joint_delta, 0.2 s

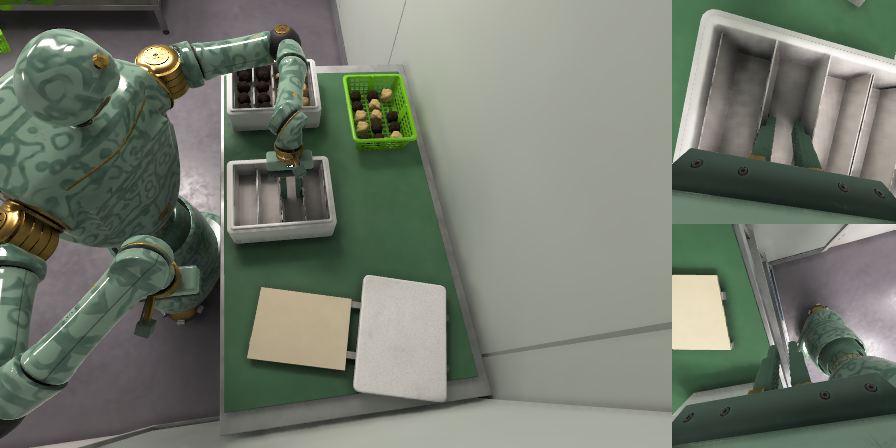R joints 122 51 -82 122 -115 127 88, 427 -206 159, 0 0 -100, -87 -50 -1, 14. L joints 105 51 -83 119 118 -91 35, 500 149 74, 17 -31 -94, -87 -50 1, 23. Torso joints 203. Base. Camera 720 -266 921, -8 41 -91, 92 38 9

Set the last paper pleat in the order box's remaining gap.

L485501497503480511496503 B500500500
